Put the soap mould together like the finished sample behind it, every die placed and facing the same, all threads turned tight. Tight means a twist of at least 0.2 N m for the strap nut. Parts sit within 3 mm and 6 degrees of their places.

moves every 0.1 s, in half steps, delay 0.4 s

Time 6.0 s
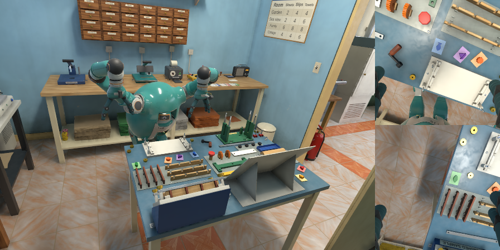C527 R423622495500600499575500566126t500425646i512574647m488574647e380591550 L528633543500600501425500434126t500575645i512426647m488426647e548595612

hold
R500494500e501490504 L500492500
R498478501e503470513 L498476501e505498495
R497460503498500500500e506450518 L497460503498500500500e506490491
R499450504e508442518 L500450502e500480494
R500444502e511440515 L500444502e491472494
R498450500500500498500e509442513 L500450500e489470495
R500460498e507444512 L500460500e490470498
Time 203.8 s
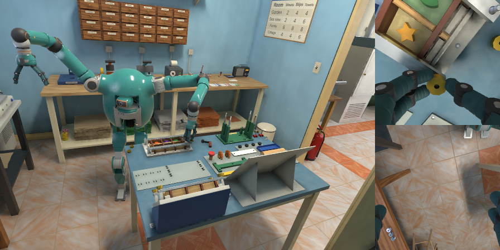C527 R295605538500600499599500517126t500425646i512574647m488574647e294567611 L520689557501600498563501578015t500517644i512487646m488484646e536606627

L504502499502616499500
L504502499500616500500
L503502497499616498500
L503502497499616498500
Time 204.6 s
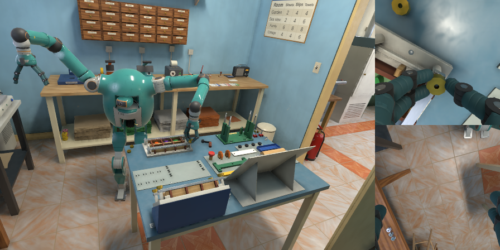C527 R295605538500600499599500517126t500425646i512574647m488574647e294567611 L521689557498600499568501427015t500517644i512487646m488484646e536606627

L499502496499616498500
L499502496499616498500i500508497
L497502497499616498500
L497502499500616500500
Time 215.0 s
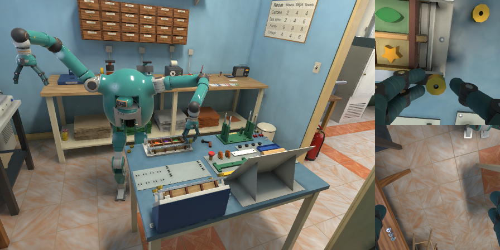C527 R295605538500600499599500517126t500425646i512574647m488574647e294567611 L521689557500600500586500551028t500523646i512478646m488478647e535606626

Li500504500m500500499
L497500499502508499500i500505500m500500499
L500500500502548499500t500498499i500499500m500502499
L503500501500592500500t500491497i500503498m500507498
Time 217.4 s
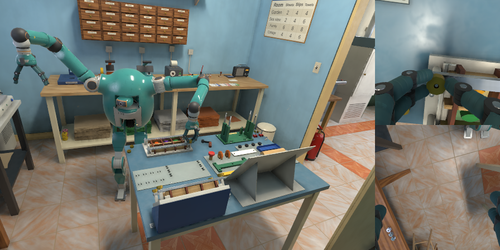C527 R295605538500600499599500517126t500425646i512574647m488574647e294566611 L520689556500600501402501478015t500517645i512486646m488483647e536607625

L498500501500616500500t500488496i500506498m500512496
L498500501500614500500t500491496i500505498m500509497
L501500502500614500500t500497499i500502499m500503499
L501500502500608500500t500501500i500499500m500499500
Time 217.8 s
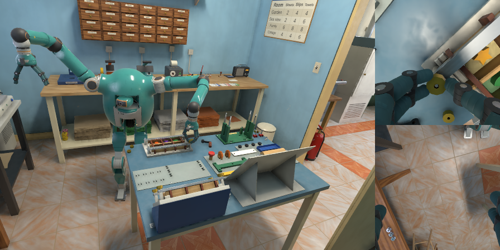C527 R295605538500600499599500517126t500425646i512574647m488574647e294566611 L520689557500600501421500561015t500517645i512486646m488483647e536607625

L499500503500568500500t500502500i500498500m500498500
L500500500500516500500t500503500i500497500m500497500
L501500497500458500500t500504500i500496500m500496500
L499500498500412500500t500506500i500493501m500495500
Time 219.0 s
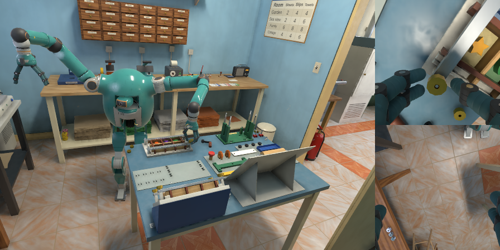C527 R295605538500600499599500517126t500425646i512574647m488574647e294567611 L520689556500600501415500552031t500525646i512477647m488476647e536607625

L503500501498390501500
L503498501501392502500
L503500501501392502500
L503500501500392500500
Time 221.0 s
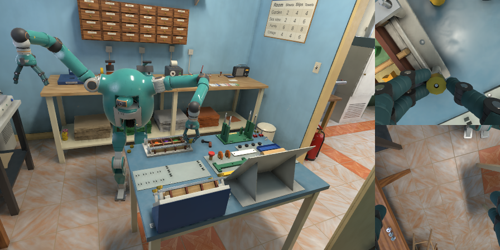C527 R295605538500600499599500517126t500425646i512574647m488574647e294567611 L521689557500600500598500480019t500520646i512484647m488483648e535606626

L499500498500616500500t500470484m500525489
L500500500499616498500m500525488
L500500500499616498500e497494497
L500500500501616497500
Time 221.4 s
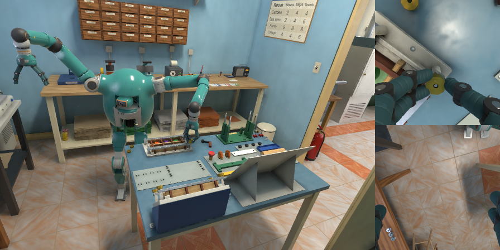C527 R295605538500600499599500517126t500425646i512574647m488574647e294567611 L521689557500600500579500438014t500516645i512486646m488484647e536606626

L500498500499616498500
L500500500500616500500
L500500500499616498500
L500498500499616498500
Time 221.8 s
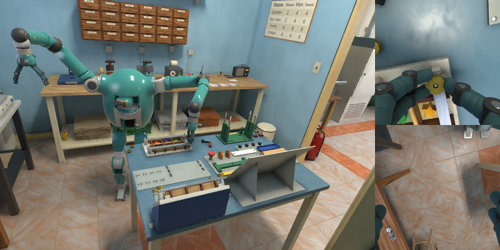C527 R295605538500600499599500517126t500425646i512574647m488574647e294567610 L521689556500600500491500400013t500516645i512487646m488484647e535606625

L500498500499616498500
L500500500499616498500e499498498
L500498500500616500500
L500498500500616500500
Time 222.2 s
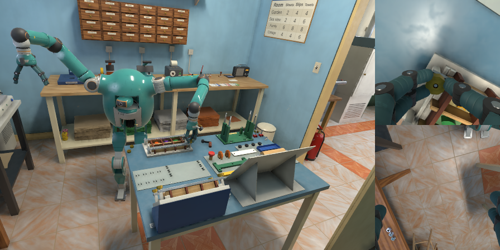C527 R295605538500600499599500517126t500425646i512574647m488574647e294567611 L520689556500600500425500434013t500516645i512487646m488484647e536607625

L500498500499608498500
L499498498499568498500
L501498497500524500500
hold
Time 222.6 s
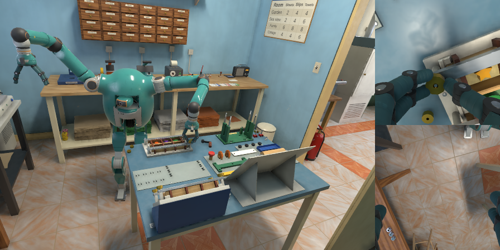C527 R295605538500600499599500517126t500425646i512574647m488574647e294566611 L520689557500600501404500527013t500516645i512486646m488485646e536607625

hold
L499498498498546501500
L499498498498584501500e498494501
L499498498499562498500
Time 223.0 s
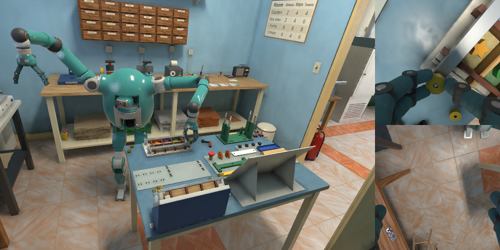C527 R295605538500600499599500517126t500425646i512574647m488574647e294566611 L520689557500600501416500555013t500516645i512486646m488485646e536608625

hold
L499498496500504500500
hold
hold
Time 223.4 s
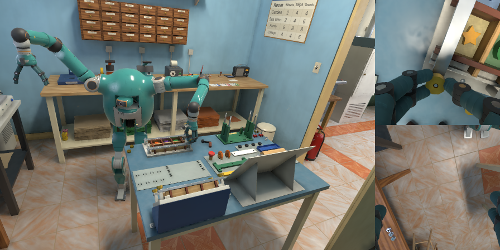C527 R295605538500600499599500517126t500425646i512574647m488574647e294566611 L520689557500600500442500581013t500516645i512486646m488485646e536607626

hold
hold
hold
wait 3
L499498498498546501500
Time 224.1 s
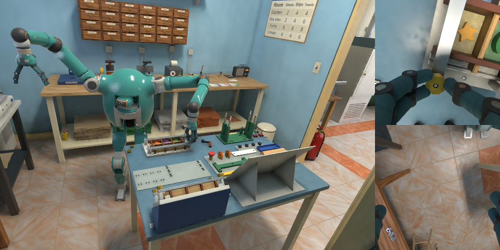C527 R295605538500600499599500517126t500425646i512574647m488574647e294567611 L520689557501600501445500584013t500516645i512486646m488485646e536607625

L499498498498586501500
L499498498500562500500
L497498497500522500500
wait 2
Lt500485494i500511496m500512496
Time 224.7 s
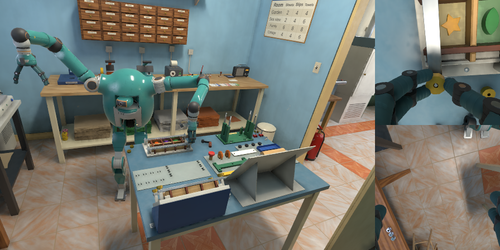C527 R295605538500600499599500517126t500425646i512574647m488574647e294567611 L520689557500600500480500598013t500516645i512486646m488485646e536607626

Lt500501500i500501500m500501500
Lt500502500i500499500m500499500
Lt500502500i500497500m500497500
Lt500502499i500496499m500497499
Lt500506499i500492500m500493499
Lt500506499m500493499
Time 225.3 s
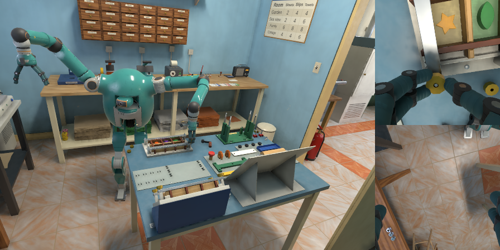C527 R295605538500600499599500517126t500425646i512574647m488574647e294567611 L520689557500600500484500599014t500517645i512486646m488485647e536608626

Lt500505500
Lt500502500m500498500
Lt500500501
L500500500500478500500
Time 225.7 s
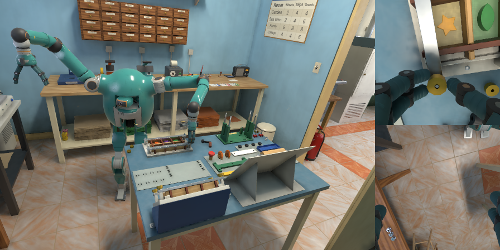C527 R295605538500600499599500517126t500425646i512574647m488574647e294567611 L520689557500600500484500599023t500521645i512482646m488481646e536608626

L500500500500438500500
L501500497500410500500i500499500
L501500497500402500500
L501500497500402500500e497492497
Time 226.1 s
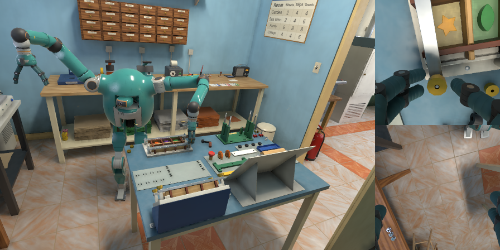C527 R295605538500600499599500517126t500425646i512574647m488574647e294567611 L520689557500600500482500598032t500525645i512477646m488476646e536608626

L501500497500402500500
L501500497499400503500
L502500499501400502500
L503500501500402500500t500494500i500504501m500504501
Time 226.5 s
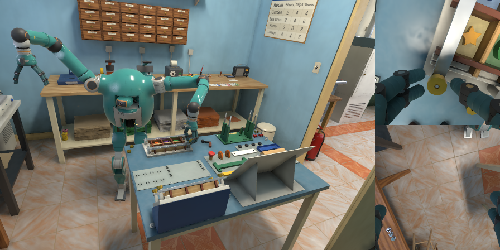C527 R295605538500600499599500517126t500425646i512574647m488574647e294567611 L520689557500600500432500573032t500525646i512476646m488476646e536608625

L502500499500402500500
L502500499500422500500i500505500m500504500
L500500500500462500500t500494500i500506500m500505500
Lt500499500i500506500m500506500
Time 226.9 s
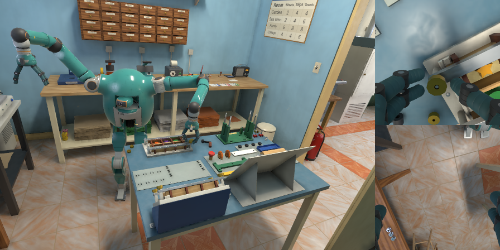C527 R295605538500600499599500517126t500425646i512574647m488574647e294567611 L520689556500600501400500506032t500525646i512476646m488476646e536607625

Li500506500
L500500500500518500500i500506500m500500499
L498500501500546500500i500506499m500499499
L498500501500564500500t500498499i500501499m500502499e497492499
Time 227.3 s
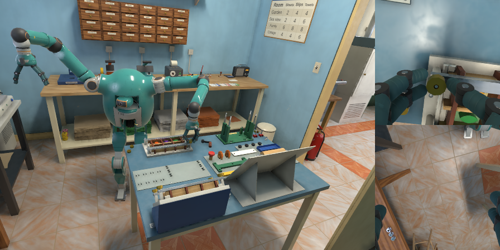C527 R295605538500600499599500517126t500425646i512574647m488574647e294567611 L521689556500600501411500454022t500519646i512481647m488480647e536608625

L498500501500570500500t500487495i500508496m500511497
L497500499500556500500t500478490i500515493m500518494
L498500501500526500500t500478490i500517493m500519493
L501500502500506500500
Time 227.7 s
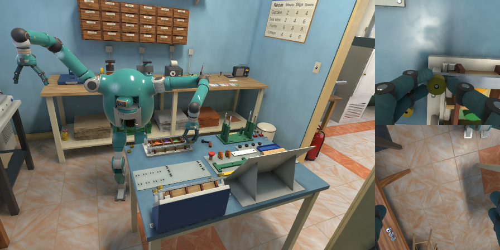C527 R295605538500600499599500517126t500425646i512574647m488574647e294567611 L521689556500600501403500475019t500520646i512487647m488481646e535607625

L501500502t500478489m500522491
Lt500475487i500513494m500524490
Lt500487495i500506498m500513496
Lt500501500i500499500m500501500
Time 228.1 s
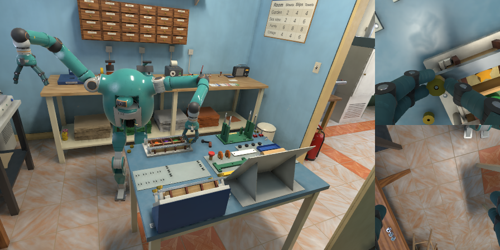C527 R295605538500600499599500517126t500425646i512574647m488574647e294567611 L520689556500600500400500507012t500516645i512491645m488483646e535607625

Lt500502500i500498500m500499500
L501500504t500503500i500497500m500497500
Lt500503500i500496500m500497500
Lt500507500i500487501m500494500
Lt500505500i500484501
Li500483501m500498499
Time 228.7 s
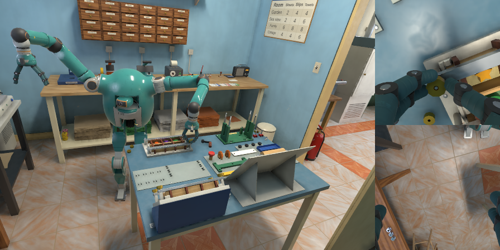C527 R295605538500600499599500517126t500425646i512574647m488574647e294567611 L520689556500600500400500507015t500518645i512492645m488481647e535607625

Li500492501
Li500499501m500501500
L500500500500480500500t500496500i500504500m500505500
L502500499500448500500
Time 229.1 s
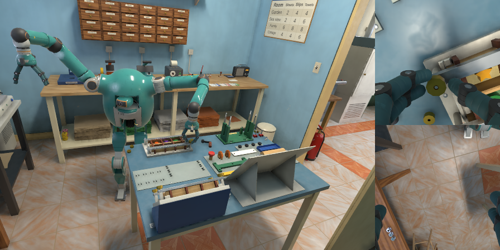C527 R295605538500600499599500517126t500425646i512574647m488574647e294567611 L520689556500600500400500507027t500523645i512482646m488476647e535607625

L502500499500444500500i500505500m500505500
L500500500500470500500t500496500i500504500m500505500
Lt500496500i500504500m500505500
Li500505500m500501500
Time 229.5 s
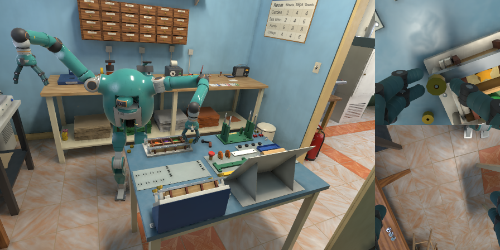C527 R295605538500600499599500517126t500425646i512574647m488574647e294567611 L520689556500600500400500495028t500523645i512476646m488478647e535607625

L500500500500518500500t500501500
L500500500500546500500i500504500
L500500500500564500500i500505500
L498500501500570500500
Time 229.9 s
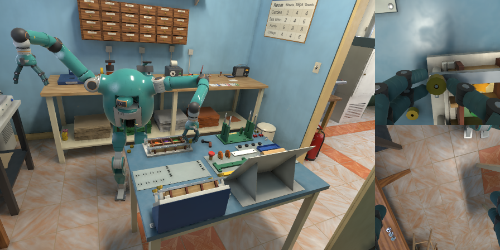C527 R295605538500600499599500517126t500425646i512574647m488574647e294567611 L521689556500600501403500475021t500519645i512480646m488482647e536607625

L498500501500554500500i500504500
L498500501500526500500t500496499i500503499m500504499
Lt500488496i500509497m500510497
Lt500486495i500510496m500512496
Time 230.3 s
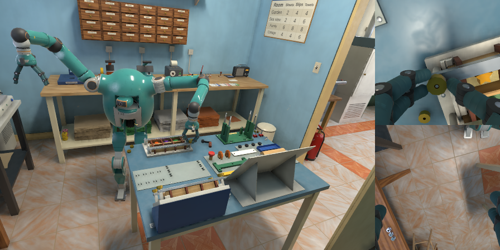C527 R295605538500600499599500517126t500425646i512574647m488574647e294567611 L520689556500600500401500511020t500520645i512485647m488481647e536608625

Lt500484494i500512495m500513495
Lt500482492i500513494m500516494
Lt500486494i500510496m500513495
Lt500495498i500503499m500504499
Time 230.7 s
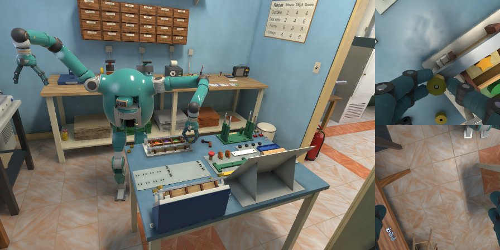C527 R295605538500600499599500517126t500425646i512574647m488574647e294567611 L520689556500600500404500529016t500518645i512487646m488483647e536608625

Lt500501500i500498501m500499500
Lt500503500i500497500m500498500
Lt500504500i500496500m500497500
Lt500504500i500495500m500496500
Lt500505500i500489500m500495500
Lt500503500i500488500m500497500
Li500492501
Li500497501
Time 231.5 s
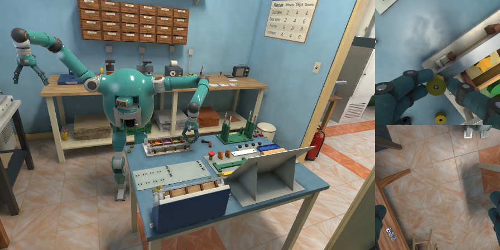C527 R295605538500600499599500517126t500425646i512574647m488574647e294567611 L520689556500600500404500529020t500520645i512487646m488481647e536608625

L499496498i500501501
L500478500i500502500
L501460502500496500500t500501501i500500499m500499500
L502458508500478500500
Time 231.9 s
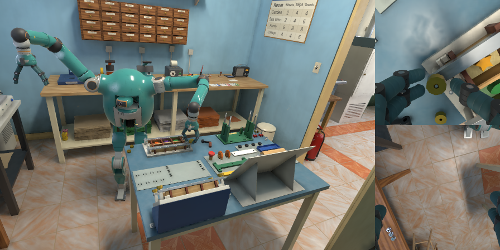C527 R295605538500600499599500517126t500425646i512574647m488574647e294567611 L520689556500600501404500529031t500524645i512476646m488477647e536608625

L503466516500454500500i500499500
L505482524500434500500
L507496529500420500500
L507500529501412502500
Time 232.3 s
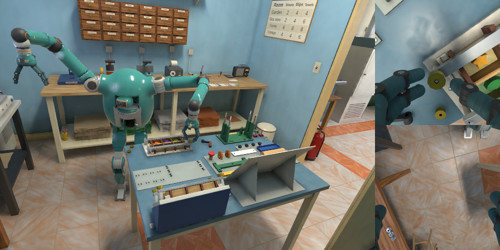C527 R295605538500600499599500517126t500425646i512574647m488574647e294567611 L520683557500600500403500525031t500525645i512476647m488476647e536606628

L507500529501412502500
L507500529500412500500
L508500531500412500500
L508500531500412500500
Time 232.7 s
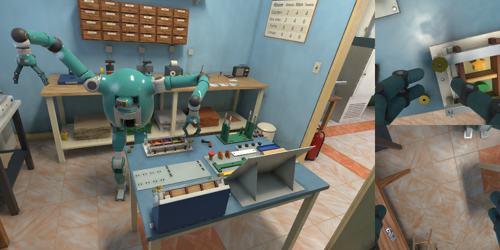C527 R295605538500600499599500517126t500425646i512574647m488574647e294567611 L521680561500600500402500481033t500525646i512475647m488476647e536606632

L505500530501412502500
L505500530501412502500
L507500529500412500500
L507500529500412500500
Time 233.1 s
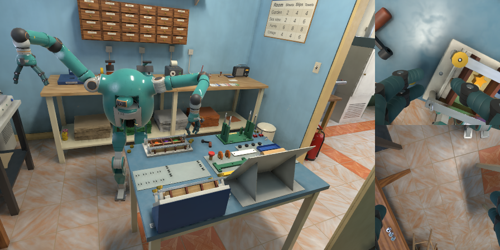C527 R295605538500600499599500517126t500425646i512574647m488574647e294567611 L523680568500600500435500424033t500525646i512475647m488476647e537605639

L505500530501412502500e499502532
L508500531501412502500e498506534
L507504529500414500500
L506526527500422500500
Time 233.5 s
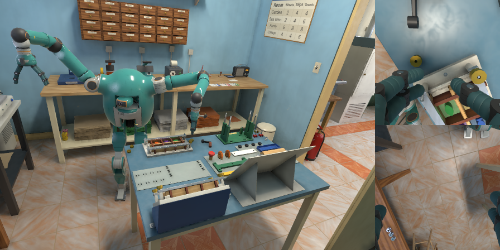C527 R295605538500600499599500517126t500425646i512574647m488574647e294567611 L524680575500600500496500400033t500525646i512475647m488476647e537604646

L505544522500436500500
L502552514500462500500
L499548504500486500500
L500528500
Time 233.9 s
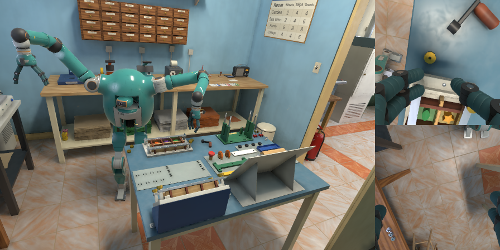C527 R295605538500600499599500517126t500425646i512574647m488574647e294567611 L526681582500600499564500424033t500525646i512475647m488476647e536605654

L502508499
L500500500
hold
L500504500
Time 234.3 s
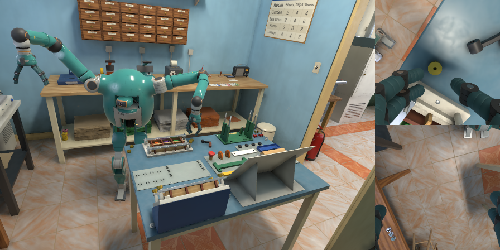C527 R295605538500600499599500517126t500425646i512574647m488574647e294567611 L526691584500600500581500441033t500525646i512475647m488476647e536605653

L498520501500498500500
L499536503
L499542503500498500500
L498540501500498500500t500495500i500504500m500505500
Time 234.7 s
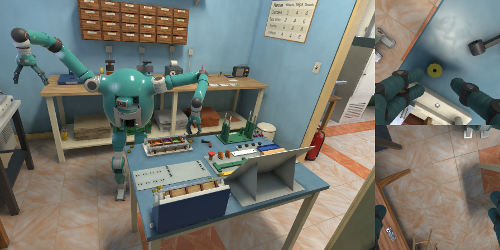C527 R295605538500600499599500517126t500425646i512574647m488574647e294567611 L526692584500600499581500441033t500525646i512475647m488476647e536605653

L498532501t500494500i500505500m500506500
L500522500t500494500i500505500
L500510500t500494500i500505500m500506500
Lt500494500i500505500m500506500
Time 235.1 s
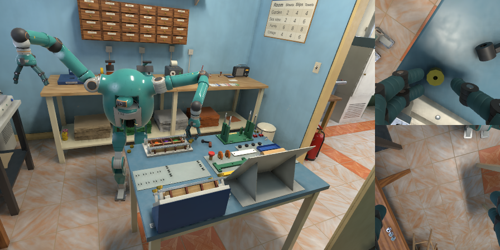C527 R295605538500600499599500517126t500425646i512574647m488574647e294567611 L526699585500600500582500443033t500525646i512475647m488476647e537606650

L500500500t500494500i500505500m500506500
Lt500498499i500501499m500502499
Lt500490496i500506498m500507497
Lt500483492i500512495m500513494
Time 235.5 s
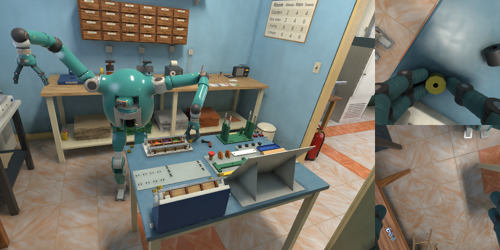C527 R295605538500600499599500517126t500425646i512574647m488574647e294567611 L526703585500600500582500443019t500518646i512481647m488483647e537607648

Lt500477489i500517494m500517493
Lt500479490i500516494m500517493
L500496500i500516494m500518493
L500480500t500482492i500514495m500516494
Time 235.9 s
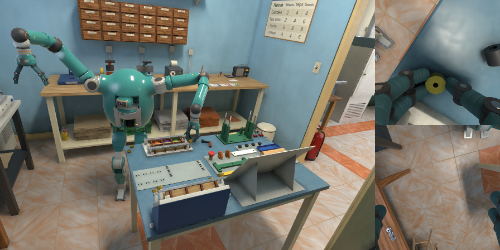C527 R295605538500600499599500517126t500425646i512574647m488574647e294567611 L526703585500600500582500443016t500516646i512483646m488484647e537607648

L500458500t500486494i500511496m500513495
L500432500
L497412499500494500500
L489412497500472500500e496500526
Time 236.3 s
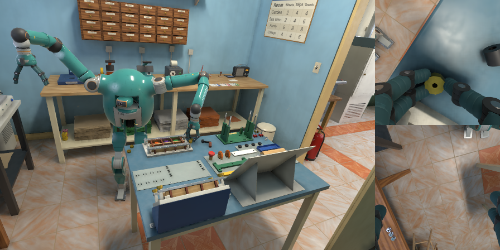C527 R295605538500600499599500517126t500425646i512574647m488574647e294567611 L526703585500600500582500443014t500515645i512484646m488484647e537606648

L478428496501446502500t500484493i500512496m500514495
L471458494501428502500t500481492i500514495m500516494
L467488494503420501500t500480490i500516494m500518493
L467500494502416499500
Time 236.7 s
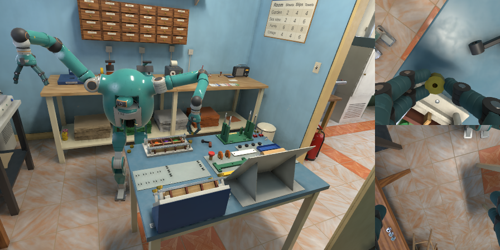C527 R295605538500600499599500517126t500425646i512574647m488574647e294567611 L525684584500600499587499451014t500515645i512483646m488484647e536605655

L467500494500416500500
L467502494500416500500
L469506493500422500500
L480518496501446502500
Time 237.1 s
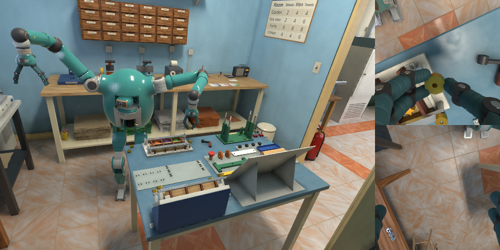C527 R295605538500600499599500517126t500425646i512574647m488574647e294567611 L519679583500600500600500499014t500515645i512484646m488484647e536605654

L489530499501474502500
L496522501500490500500t500483493i500514495m500516494
Lt500486494i500511496m500513495
L500500500
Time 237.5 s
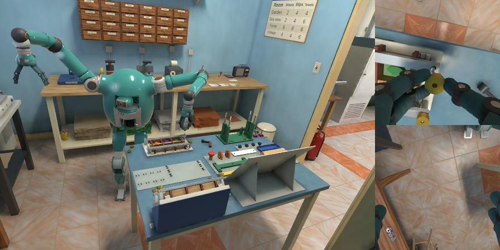C527 R295605538500600499599500517126t500425646i512574647m488574647e294567611 L511681582500600501582499557014t500515645i512484646m488484647e536604649

Lt500486494
L500500500500496500500
L502506499498482501500
L502510499498472501500
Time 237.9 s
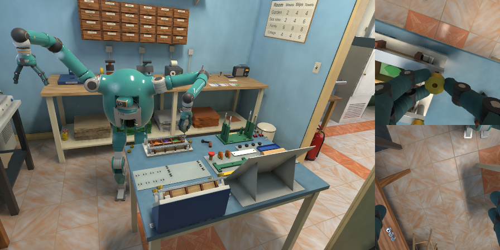C527 R295605538500600499599500517126t500425646i512574647m488574647e294567611 L511684582501600501579499561014t500515645i512484646m488484647e536605648

L502510499498480501500
L500508500
L500508500
L500508500500500500500
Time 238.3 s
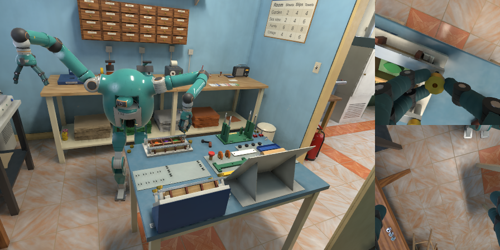C527 R295605538500600499599500517126t500425646i512574647m488574647e294567611 L511685582500600500572500570014t500515645i512484646m488484647e536605649

hold
hold
L500500500
hold
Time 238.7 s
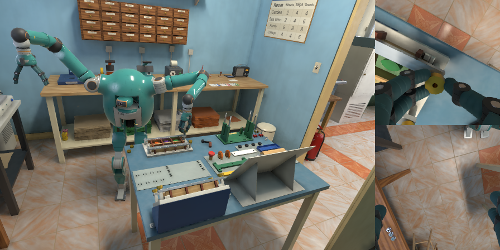C527 R295605538500600499599500517126t500425646i512574647m488574647e294567611 L511687582500600500569500572014t500515645i512484646m488484647e537605648

hold
L500504500t500487495i500510496m500512495
L500510500t500488495
L500510500i500509497m500512496
L500508500500508500500m500511496
L500504500500548500500
L502502499500592500500t500486495i500510497m500512496
